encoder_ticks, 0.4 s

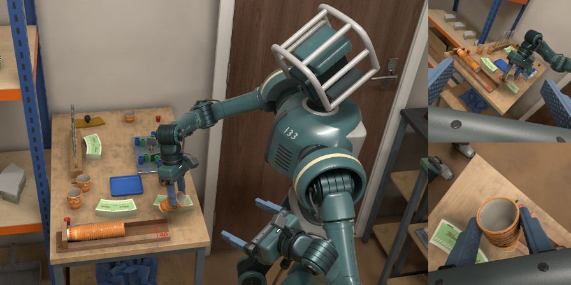R joints 56 23 -57 102 -105 99 -80, 411 -31 133, -13 29 -95, 55 82 17, 47. L joints -8 44 65 128 -57 88 -13, 297 339 395, 60 -77 -20, -75 -63 20, 110. Torso joints 453. Base. Camera 554 1231 1287, -15 -79 -59, -99 14 7
2681,2314,1397,3206,856,3173,1135,47,1955,2548,2784,3509,1403,3048,1902,110,453,0,0,2048

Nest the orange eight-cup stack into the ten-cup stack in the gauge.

2743,2268,1299,3183,752,3195,1047,45,1954,2548,2784,3508,1403,3048,1901,110,453,0,0,2048
